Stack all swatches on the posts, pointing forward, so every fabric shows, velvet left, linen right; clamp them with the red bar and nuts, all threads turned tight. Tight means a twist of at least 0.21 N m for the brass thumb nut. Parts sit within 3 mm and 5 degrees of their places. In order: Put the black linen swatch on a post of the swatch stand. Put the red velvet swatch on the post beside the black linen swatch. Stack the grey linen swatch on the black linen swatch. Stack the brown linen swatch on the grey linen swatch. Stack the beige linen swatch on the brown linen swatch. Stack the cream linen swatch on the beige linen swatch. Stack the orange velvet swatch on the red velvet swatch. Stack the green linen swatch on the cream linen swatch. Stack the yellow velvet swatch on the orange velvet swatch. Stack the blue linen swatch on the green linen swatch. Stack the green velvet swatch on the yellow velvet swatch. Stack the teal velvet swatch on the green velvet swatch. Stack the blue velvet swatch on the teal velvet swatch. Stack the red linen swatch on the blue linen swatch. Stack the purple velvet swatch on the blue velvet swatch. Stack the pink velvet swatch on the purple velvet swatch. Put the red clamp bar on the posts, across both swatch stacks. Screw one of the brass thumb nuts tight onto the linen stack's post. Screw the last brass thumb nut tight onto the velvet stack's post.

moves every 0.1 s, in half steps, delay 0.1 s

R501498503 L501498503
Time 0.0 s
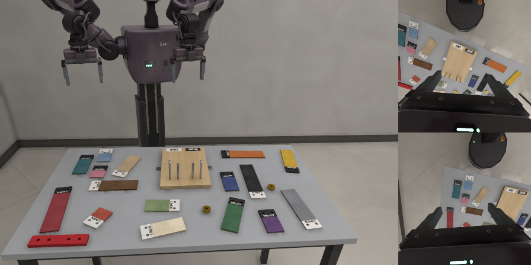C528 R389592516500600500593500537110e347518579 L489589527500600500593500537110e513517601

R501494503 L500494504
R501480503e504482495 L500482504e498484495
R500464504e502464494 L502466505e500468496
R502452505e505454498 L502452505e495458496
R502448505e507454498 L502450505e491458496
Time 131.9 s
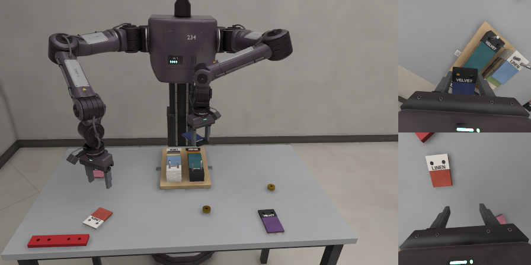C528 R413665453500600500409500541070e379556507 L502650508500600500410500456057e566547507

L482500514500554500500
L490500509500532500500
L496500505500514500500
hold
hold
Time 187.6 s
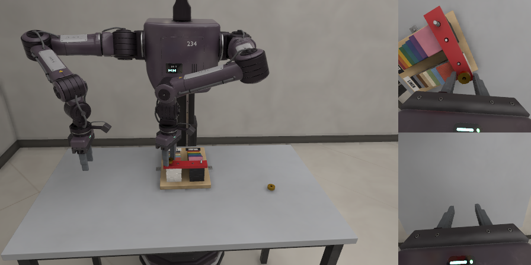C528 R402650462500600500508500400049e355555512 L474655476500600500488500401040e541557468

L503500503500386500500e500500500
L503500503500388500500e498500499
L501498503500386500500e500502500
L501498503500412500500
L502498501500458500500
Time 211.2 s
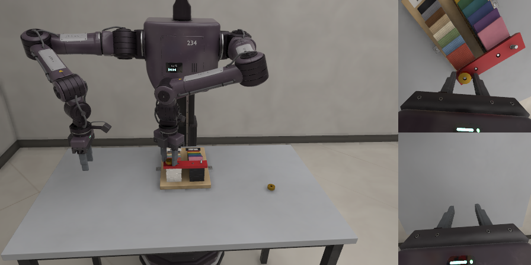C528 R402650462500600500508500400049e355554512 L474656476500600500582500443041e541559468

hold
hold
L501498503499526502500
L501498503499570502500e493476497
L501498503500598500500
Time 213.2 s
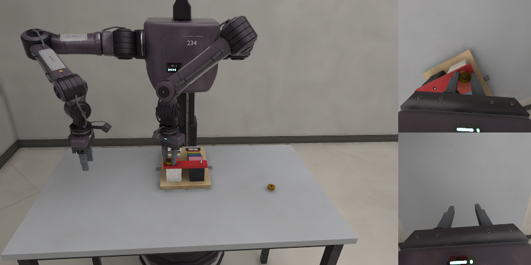C528 R402650462500600500508500400049e355554511 L474656477500600500423500564028e529536472

L499498502499610502500e497498501
L499498502499610502500e500500500
L499498502500610500500e503502499
L499498504500610500500e498502499
L499498504500586500500
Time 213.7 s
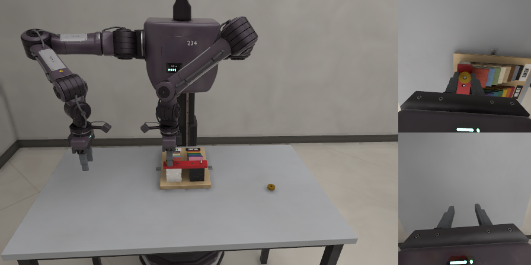C528 R402650461500600500508500400049e355554512 L474656476501600500515500599028e529536472

L499498504502542501500
L499498504501514503500
hold
hold
L500498504500502500516
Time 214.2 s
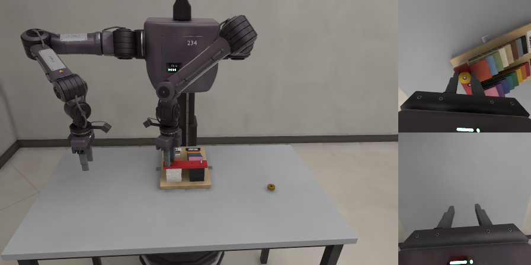C528 R402650462500600500508500400049e355554512 L474656476500600500542500591028e529535472

hold
hold
hold
hold
hold
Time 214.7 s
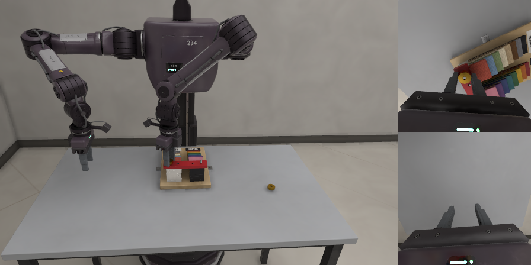C528 R402650462500600500508500400049e355554512 L474656476500600500543500590044e528535472

L501496503
L502492501
L504484501
L503472503500498500500
L509470504500492500500
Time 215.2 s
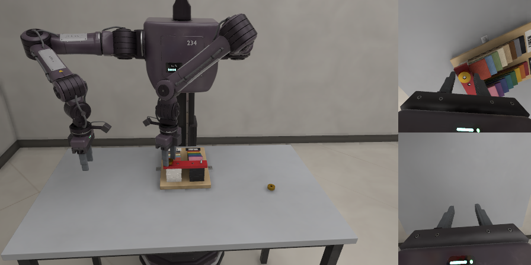C528 R402650462500600500508500400049e355554511 L474653476500600500543500590044e529532473

L521478501500484500500
L541488498500468500500
L567496498500446500500
L591500496500426500500
L611500495500408500500
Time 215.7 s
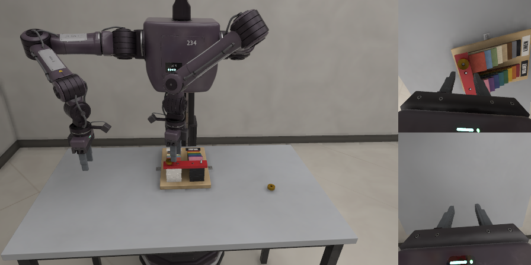C528 R402650462500600500508500400049e355554511 L488649476500600500503500600044e545532472

L624500495500398500500
L627500497500396500500e626508535
L627500497500394500500e618504549
L625498496499394497500
L624498495499396497500
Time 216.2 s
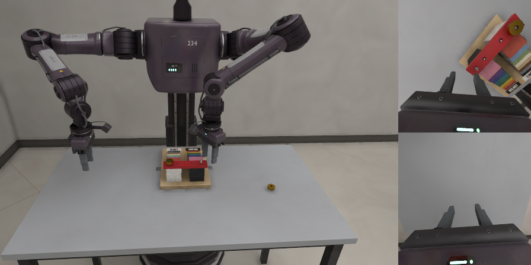C528 R402650462500600500508500400049e355554512 L518649474499600500424499565044e580534484

L624500495500396500500
L622500495500398500500e606542598
L624500494500396500500e602572614
L624500495500398500500e582578617
L621504497501402498500e552556599
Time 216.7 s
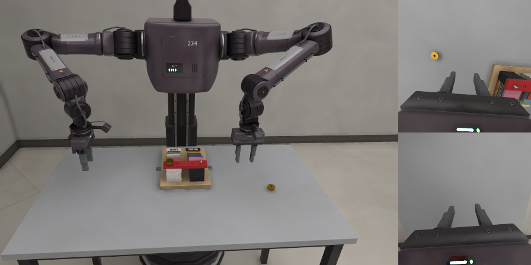C528 R402650462500600500508500400049e355554512 L552649472499600500404499471044e608548514

L602514496501416498500
L576532497501436498500
L550548498501456498500
L527558497498476499500e501524496
L511552500498492499500e499526491
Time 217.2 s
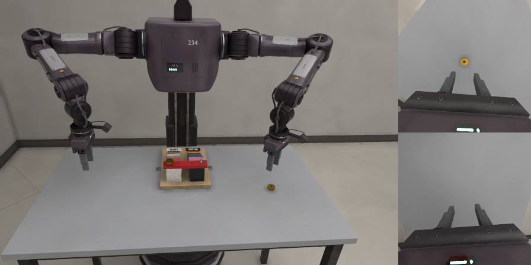C528 R402650462500600500508500400049e355554512 L574658471500600501440500420044e612555524

L504534501e498518493
L501514503500500500500e498510495
hold
L499500502
hold
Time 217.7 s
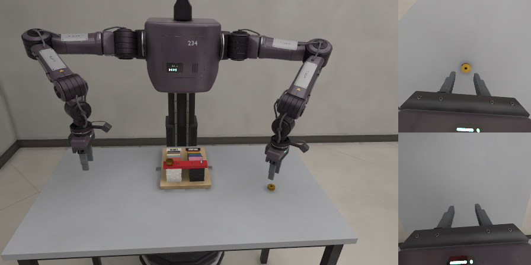C528 R402650462500600500508500400049e355554512 L575665471500600500441500419044e612558523

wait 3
L499498504
hold
L499500502
hold
hold
L500506500
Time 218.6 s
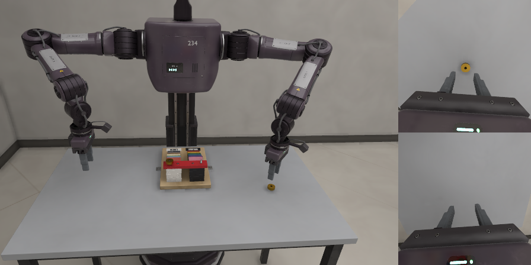C528 R402650462500600500508500400049e355554512 L574665471500600500441500419044e612558523

L498514499
L499530497
L499544497
L500550500498500499500
L499548502
